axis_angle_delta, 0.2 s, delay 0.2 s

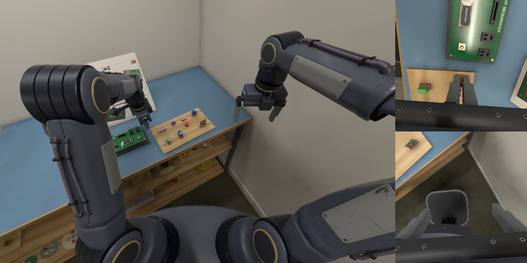R 403 -190 251, 0 0 -100, 0 -100 0, 110. L 508 231 82, 0 0 -100, 86 51 0, 4. Camera 47 -1 651, 60 0 -80, -1 -100 0

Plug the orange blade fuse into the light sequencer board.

right position: 0.0 0.0 0.0; rotation: -0.40 -0.61 -0.68 0.1
left position: -4.8 8.3 0.1; rotation: 0.40 0.02 -0.91 0.9; gripper: 0.0
